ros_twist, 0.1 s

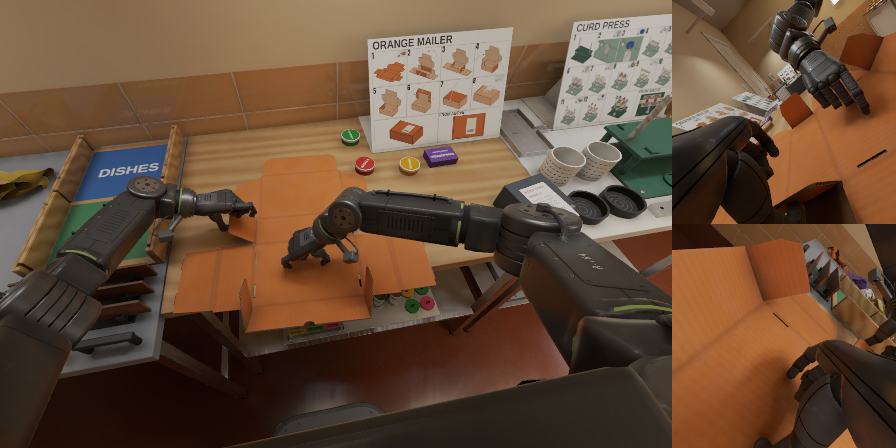R 459 -2 10, 0 0 -100, 6 100 0, 44, tips 13 1 99, 12 77 100, 5 37 63, -8 34 55, -18 33 50. L 575 129 50, -1 -45 -89, -8 89 -45, 32, tips 13 -9 91, 13 -69 91, 5 -37 62, -8 -34 55, -18 -33 50. Base. Head -10 54. Camera 124 -11 623, 58 -10 -81, -17 -98 0

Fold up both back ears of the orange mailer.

right_twist: {linear: {x: 0.000, y: 0.000, z: 0.000}, angular: {x: 0.00, y: 0.00, z: 0.00}}
right_gripper: {position: 0.044}
right_thumb: {thumb_x: 0.000, thumb_y: 0.000, thumb_z: 0.000}
right_index: {index_x: 0.010, index_y: -0.001, index_z: 0.001}
right_middle: {middle_x: 0.000, middle_y: 0.000, middle_z: 0.000}
right_ring: {ring_x: 0.000, ring_y: 0.000, ring_z: 0.000}
right_little: {little_x: 0.000, little_y: 0.000, little_z: 0.000}
left_twist: {linear: {x: -0.010, y: -0.131, z: 0.025}, angular: {x: 0.01, y: -0.04, z: -0.14}}
left_gripper: {position: 0.031}
left_thumb: {thumb_x: 0.000, thumb_y: 0.000, thumb_z: 0.000}
left_index: {index_x: 0.000, index_y: 0.000, index_z: 0.000}
left_middle: {middle_x: 0.000, middle_y: 0.000, middle_z: 0.000}
left_ring: {ring_x: 0.000, ring_y: 0.000, ring_z: 0.000}
left_little: {little_x: 0.000, little_y: 0.000, little_z: 0.000}
cmd_vel: {linear: {x: 0.000, y: 0.000}, angular: {z: 0.00}}
head: {pan: 0.00, tilt: 0.00}
